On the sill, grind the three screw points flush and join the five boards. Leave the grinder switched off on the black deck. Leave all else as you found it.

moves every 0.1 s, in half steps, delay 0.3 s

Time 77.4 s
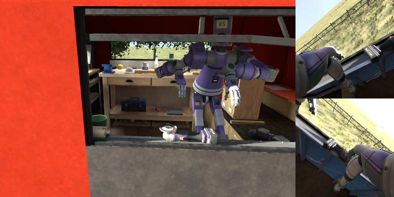C516 R560582575500600500504500400096t515488623i521606624m504606625r487607622e528556664 L632584542500600500497500600096t515512623i521394624m504394625r487393622e706544573

hold
B500499500
B500497500
B501494499
B501490499
B501486498
B501483498
B501481498
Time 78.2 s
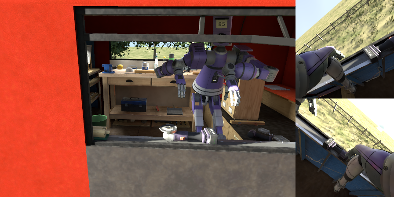C516 R559582575500600500503500400096t515488623i521606624m504606625r487607622e527556664 L631584542500600500497500600096t515512623i521394624m504394625r487393622e705544573

B501478498
B502476497
B502473497
B502470496
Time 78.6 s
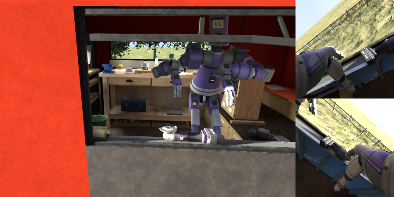C516 R551582575500600500503500400096t515488623i521606624m504606625r487607622e520556664 L623584541500600500497500600096t515512623i521394624m504394625r487393622e698544572

B502468496
B503466496
B503465496
B503464496
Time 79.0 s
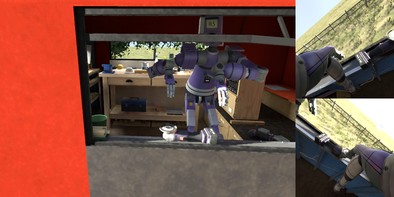C516 R539582574500600500502500400096t515488623i521606624m504606625r487607622e509556664 L610584540500600500498500600096t515512623i521394624m504394625r487393622e685544570

B503462496
B503460496
B502460495
B502460495
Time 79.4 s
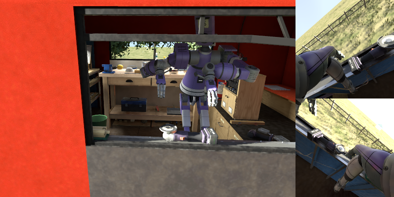C516 R523582574500600500501500400096t515488623i521606624m504606625r487607622e494556664 L594584539500600500499500600096t515512623i521394624m504394625r487393622e669544568

B503460495
B503461496
B503460496
B503461495
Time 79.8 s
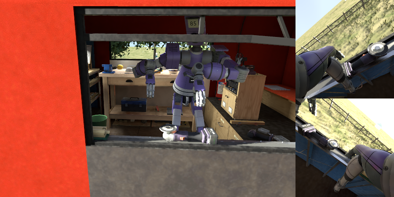C516 R505582574500600500499500400096t515488623i521606624m504606625r487607622e477556665 L575584538500600500501500600096t515512623i521394624m504394625r487393622e651544566

B503462495
B503464496
B502466496
B502468496
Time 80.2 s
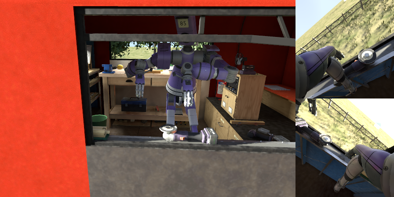C516 R487582574500600500498500400096t515488623i521606624m504606625r487607622e460556665 L557584537500600500502500600096t515512623i521394624m504394625r487393622e633544564

B502469496
B502471497
B502473497
B502476498
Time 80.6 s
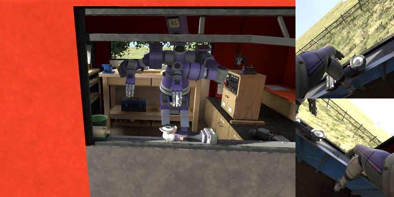C516 R471582575500600500497500400096t515488623i521606624m504606625r487607622e446556666 L540584537500600500503500600096t515512623i521394624m504394625r487393622e617544563

B502480498
B501483498
B501486498
B501488498
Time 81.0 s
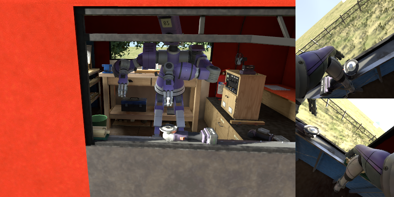C516 R458582575500600500496500400096t515488623i521606624m504606625r487607622e434556666 L527584536500600500504500600096t515512623i521394624m504394625r487393622e604544562

B501491499
B500495500
hold
hold
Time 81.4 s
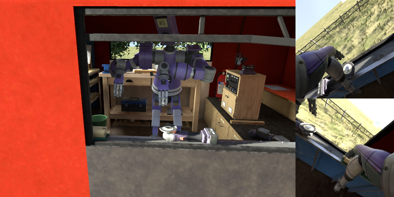C516 R452582575500600500495500400096t515488623i521606624m504606625r487607622e427556667 L520584536500600500505500600096t515512623i521394624m504394625r487393622e597544561

hold
hold
hold
hold
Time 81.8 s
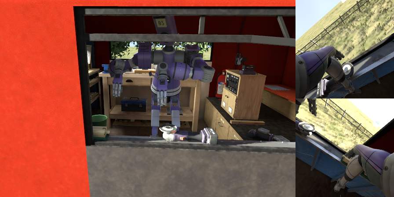C516 R451582575500600500495500400096t515488623i521606624m504606625r487607622e426556667 L519584537500600500505500600096t515512623i521394624m504394625r487393622e596544561

L504502500m500501500r500501500
L521508491t500494501i500506501m500506500r500506500
L543518479t500489501i500511501m500512500r500512500
L573532465t500492501i500507501m500512500r500512500
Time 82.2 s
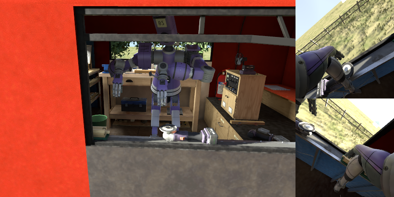C516 R450582575500600500495500400096t515488623i521606624m504606625r487607622e426556667 L519584536500600500505500600096t515512623i521394624m504394625r487393622e596544561

L596542455t500494500i500505500m500505500r500505500e590508523
L606546450t500496500r500503500e596504530
L604544449500498500500t500484501i500509501m500503500e587504535
L604546449t500498500i500502500m500502500e578506538
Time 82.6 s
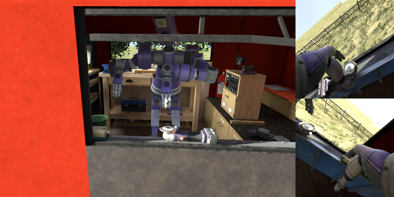C516 R450582575500600500495500400096t515488623i521606624m504606625r487607622e426556667 L528588532500600500505500600083t515503624i521404625m504405625r488404622e605545563

L604550451t500491500i500505500m500504500e570504539
L582562462t500506499i500498499m499500500
L559576472m500499500
L529578486m500499500
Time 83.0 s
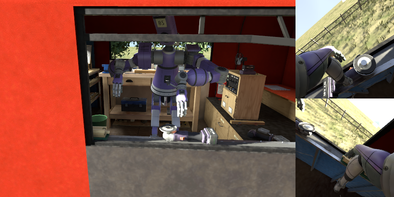C516 R450582575500600500495500400096t515488623i521606624m504606625r487607622e426556667 L551598521500600500504500600069t515492625i521410626m504408625r488407622e624546571

L509562495
L500534500
hold
hold
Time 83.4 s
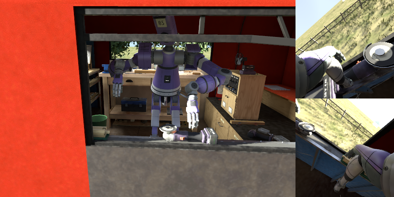C516 R451582575500600500495500400096t515488623i521606624m504606625r487607622e426556667 L564613515500600501504499600074t515497624i521408625m504408625r488407622e630551577

L500500500
hold
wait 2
L500510500
L500524500
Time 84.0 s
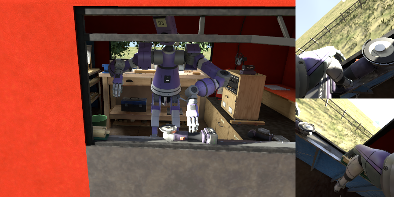C516 R450582575500600500495500400096t515488623i521606624m504606625r487607622e426556667 L564617515500600500504500600075t515498624i521408625m504408625r488407622e630553577

L500540500e491512501
L498550499e488516502
L497554501e486524503
L499554502e487526506
L500546500499498502500e487522506
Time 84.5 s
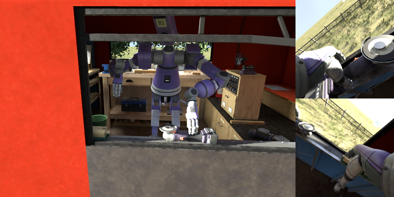C516 R450582575500600500495500400096t515488623i521606624m504606625r487607622e426556667 L564622515500600500504500600075t515498624i521408625m504408625r488407622e629555577

L500540500e488518504
L500528500
L500518500
hold
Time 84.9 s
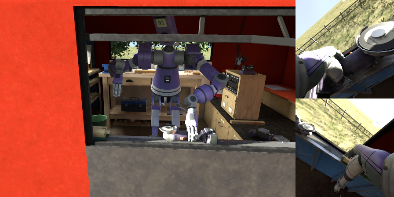C516 R450582575500600500495500400096t515488623i521606624m504606625r487607622e426556667 L564633515500600500504500600075t515498624i521408625m504408625r488407622e626560578

L500502500
hold
hold
R513484488493494491500 Lt500494500i500506500m500505500r500505500
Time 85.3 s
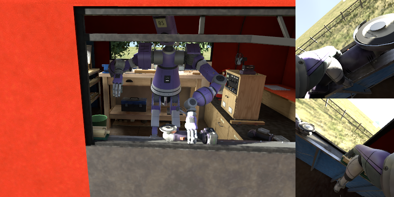C516 R450582575500600500495500400096t515488623i521606624m504606625r487607622e426556667 L564637515499600500503500600075t515498624i521408625m504408625r488407622e624562579

R531468476487488480500
R550448462479482466500 Lt500494500i500506500m500505500r500505500
R564432448473476455500 L499500502499500497500t500494500i500506500m500505500r500505500
R570426444470474451500 Lt500495500i500506500m500505500r500505500
R571426440468474451500 L501500503t500495500i500505500m500505500r500505500
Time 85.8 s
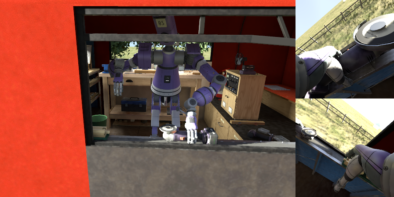C516 R454578573507600495499495400096t515488623i521606624m504606625r487607622e426556666 L564637515499600500503500600067t515494624i521413625m504411625r488411622e624562579

R573428441469474449500 L501500503t500496500i500505500m500505500r500505500
R571430442469474449500 Lt500496500i500505500m500505500r500505500
R565436446471478454500 Lt500496500i500505500m500505500r500505500
R553448454476482462500 Lt500496500i500499500m500505500r500505500
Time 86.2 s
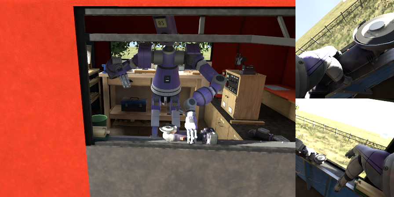C516 R470563561542589480513473405096t515488623i521606624m504606625r487607622e425558658 L564637515501600499503501600055t515488624i521419625m504417625r488417622e624562579

R539464468483486474500 Lt500496500i500499500m500505500r500505500
R525478482488492482500 Lt500496500m500505500r500505500
R512490492 Lt500496500m500505500r500505500
Lt500497500m500505500r500505500
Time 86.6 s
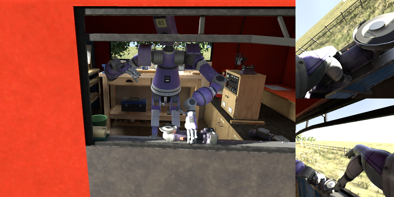C516 R485548549571565475516450415096t515488623i521606624m504606625r487607622e424561646 L564637515501600500503500600045t515483624i521423625m504423625r488423622e624562579

Lt500497500m500505500r500505500
Lt500497500m500505500r500505500
Lt500496500m500505500r499500500
Lm500505500r500499500
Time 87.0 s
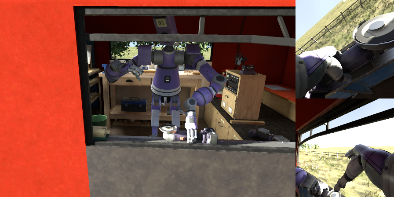C516 R488545547577558474515445418096t515488623i521606624m504606625r487607622e426563642 L564637516501600500503500600038t515479624i521422625m504430625r488429622e624562579

Lt500495499i500503500m500502499r500502499
Lt501480494i500512498m500505497r501505499
Lt503467487i500521495m500510495
Lt504464485i499522495m501511495r500506498
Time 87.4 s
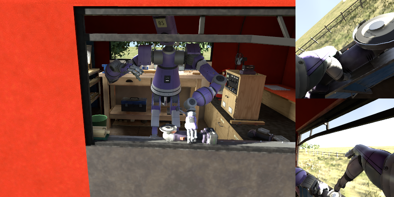C516 R488545547577558474514445418096t515488623i521606624m504606625r487607622e426564642 L564637516501600500503500600033t515476624i521422625m504435626r487430622e624562579

Lm501512496r500506498
Lr500506498
Li500519496
Lm500510496
hold
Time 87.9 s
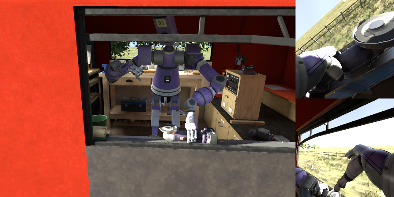C516 R488545547577558474514445418096t515488623i521606624m504606625r487607622e426564642 L564638516500600500503500600024t515471623i520427624m504438625r487433621e624562579

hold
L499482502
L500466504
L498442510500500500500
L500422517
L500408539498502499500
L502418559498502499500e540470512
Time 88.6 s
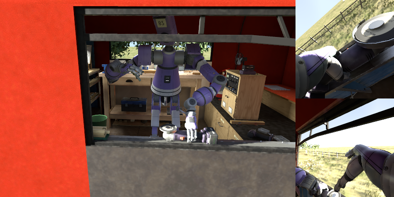C516 R488545546577558474514445418096t515488623i521606624m504606625r487607622e426564642 L564637517501600501503499600024t516471623i521427624m504438625r487433621e625562579

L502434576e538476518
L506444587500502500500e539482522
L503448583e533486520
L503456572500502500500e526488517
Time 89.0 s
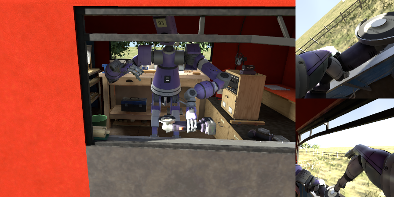C516 R488545546577558474514445418096t515488623i521606624m504606625r487607622e426564642 L564623524500600500504500600019t516468622i521428624m504440624r488435621e632556581

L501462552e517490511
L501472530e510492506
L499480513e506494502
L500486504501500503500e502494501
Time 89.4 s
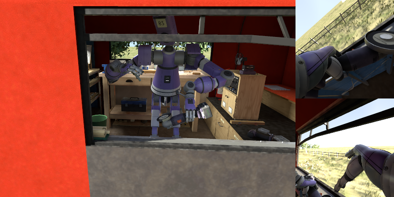C516 R488545547577558474514445418096t515488623i521606624m504606625r487607622e426564642 L566615542501600500505500600015t515466622i521428624m504443622r488438619e639554586

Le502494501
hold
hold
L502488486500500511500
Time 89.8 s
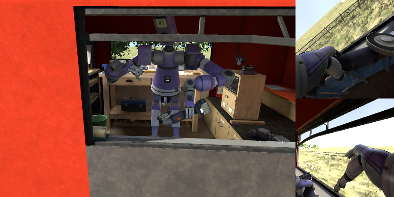C516 R488545546577558474514445418096t515488623i521606624m504606625r487607622e426564642 L566613546501600501506499600015t515466622i521427624m504443622r488438619e641554587

L503490467502500522500e520486515
L508492443503498536500e525480519
L509494428505496547500e526484521
L512500421504496549500e520490519
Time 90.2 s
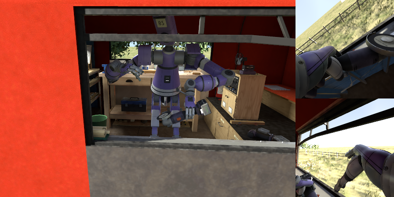C516 R488545547577558474514445418096t515488623i521606624m504606625r487607622e426564642 L566613544497600502506499600015t515466622i521427624m504443622r488438619e641553587

L510510426502496544500e506498507
L506528438499496530500e489512496
L502548451498498516500e475524488
L500552463498498510500e471526486
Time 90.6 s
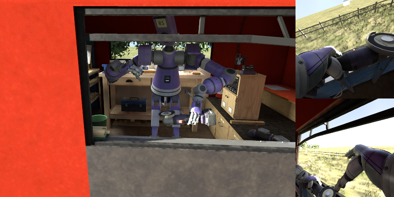C516 R488545546577558474514445418096t515488623i521606624m504606625r487607622e426564642 L566616529467594506505496600015t514466622i521427624m504443622r488438620e646551591

L500544474e475522488
L499528487497500501500e482518491
L500514494e489512496
L501504496e493508497
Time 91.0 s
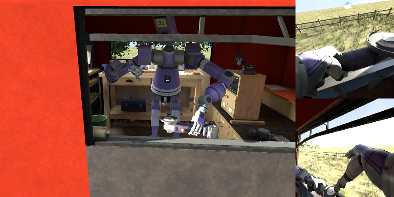C516 R488545546577558474514445418096t515488623i521606624m504606625r487607622e426563642 L566628519456590506504495600015t513466621i521427624m504443623r488438620e641556589

L501504496e493506497
L501506498e494506498
L501500498e494506498
L501494498e497504497
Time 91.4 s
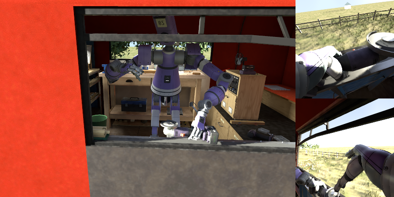C516 R488545546577558474515445418096t515488623i521606624m504606625r487607622e426563642 L566634518456590506504495600015t513466622i521427624m504443623r488438620e638559587

L502494501e499500497
Le499500497
hold
hold
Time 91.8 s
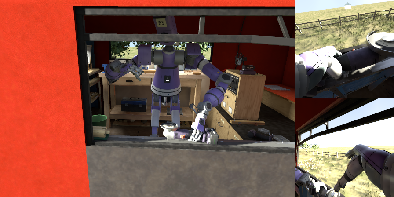C516 R488545546577558474514445418096t515488623i521606624m504606625r487607622e426564642 L566636517456590505504496600015t513466622i521427624m504443623r488439619e636561587

L502488501
hold
hold
hold
L502488501
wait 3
L499500502500500500500t504480492i500514497m500503499
Lt501494498i500504499m500501499
Lt500501500i500499500m500499500
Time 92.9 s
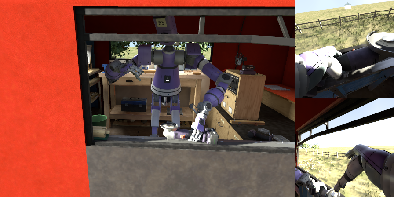C516 R488545546577558474514445418096t515488623i521606624m504606625r487607622e426563642 L566636517456590505504496600015t513466622i521427624m504443623r488439619e636560587

Lt501501500i500499500m500499500r500497501
Lt502500500i500499500m500498500r500496501
Lt502500499i501500500m500499499r500495501
L501496503t502508500i501496500m500492500r500491502
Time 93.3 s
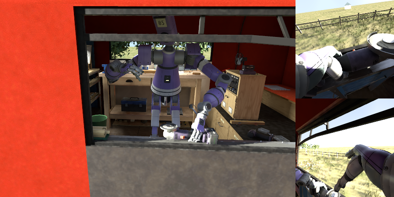C516 R488545546577558474515445418096t515488623i521606624m504606625r487607622e426563642 L566637517457590505504496600020t511468622i520425625m503441623r488440618e636561587

Lt503517501i501489500m501483500r499480504
Lt503525502i501482500m501475500r500480503
Lt502522502i501477499m502470499r500472502
Li500487500m501480500r500477499
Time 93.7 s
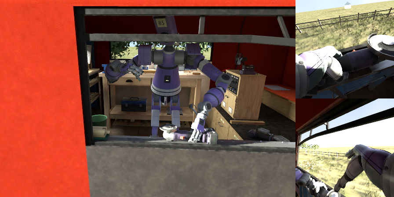C516 R488545547577558474514445418096t515488623i521606624m504606625r487607622e426563642 L566636517456590506504495600028t512471622i520421625m503436624r488437618e636560587

Li500499500m500494501r499476498
Li500507501m499504501r499482498
L501496503500500500500i500506500r499490499
L502484501i500505500r499496499
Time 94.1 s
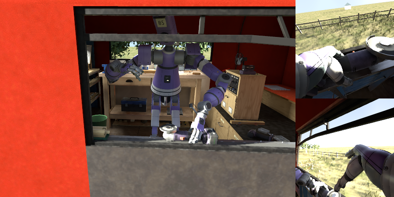C516 R488545547577558474514445418096t515488623i521606624m504606625r487607622e426564642 L566635517456590505504496600082t515497624i521396625m505403624r489408621e636560587

L500468500498500499500i500504500r499509502
L498458499500500496500i500503500r500514502
L496456499500500489500i500502500r500513502
L494460498499500482500r500507501
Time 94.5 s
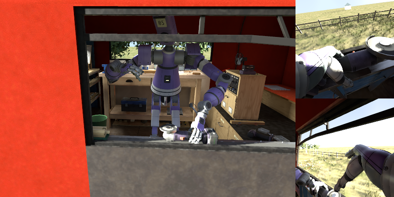C516 R488545547577558474514445418096t515488623i521606624m504606625r487607622e426564642 L566634517456590505504496600078t515499624i521404625m504407625r487391619e637560588

L493468497497502475500
L488472497496502468500
L488476497495500465500
L490476498496500466500e472484467
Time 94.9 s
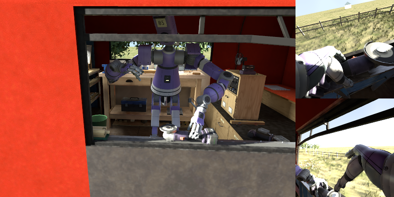C516 R488545547577558474514445418096t515488623i521606624m504606625r487607622e426564642 L566626517463593504503497600076t515499624i521407625m504407625r487406621e639556587

L493480497497502471500
L493482497497502475500
L494490500498500484500
L496492499499500491500
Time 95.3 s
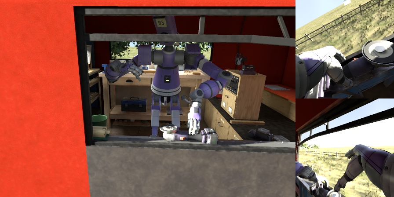C516 R488545547577558474514445418096t515488623i521606624m504606625r487607622e426563642 L565621516486599501503499600076t515499624i521407625m504407625r487407621e634554581

L498496499500500496500
hold
hold
hold
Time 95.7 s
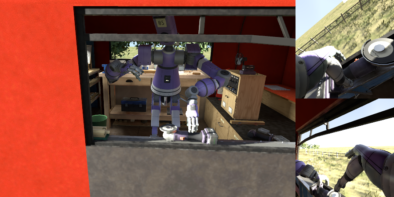C516 R488545547577558474514445418096t515488623i521606624m504606625r487607622e426563642 L564618516499600499504501600076t515499624i521407625m504407625r487407621e630553577

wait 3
L500512500
L501524498
L501538498
L501548498500502500500
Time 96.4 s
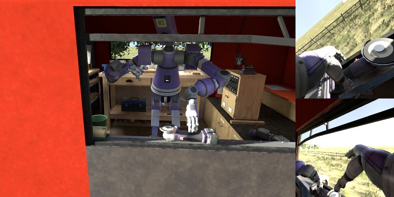C516 R488545547577558474514445418096t515488623i521606624m504606625r487607622e426563642 L564618516500600499504501600076t515499624i521407625m504407625r487407621e630553577

L501554498
L501552498e485518500
L501546498501500498500
L501538498
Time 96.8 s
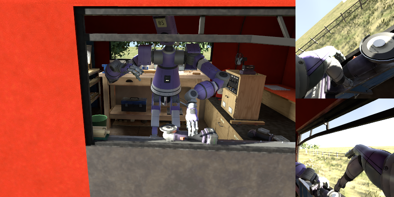C516 R488545547577558474514445418096t515488623i521606624m504606625r487607622e426563642 L564625515500600500504500600076t515499624i521407625m504407625r487407621e628556578

L500528500
L502518501
hold
hold
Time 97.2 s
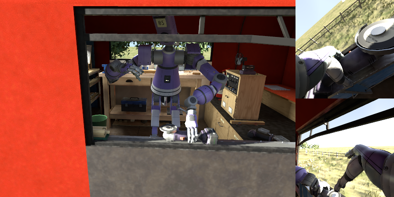C516 R488545547577558474514445418096t515488623i521606624m504606625r487607622e426563642 L564635515500600500505500600076t515499624i521407625m504407625r487407622e625560578

hold
L499498502501502503500t500495500i500505500m500505500r500505500
R500498500499498497500
Lt500495500i500504500m500505500r500505500
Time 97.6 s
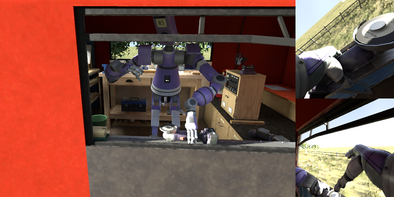C516 R488545547577558474514445418096t515488623i521606624m504606625r487607622e426563642 L564638515501600500505500600076t515499624i521407625m504407625r487407622e624561578

Lt500495500i500505500m500505500r500505500
Lt500495500m500505500r500505500
Lt500496500i500505500m500505500r500505500
Lt500496500i500505500m500505500r500505500
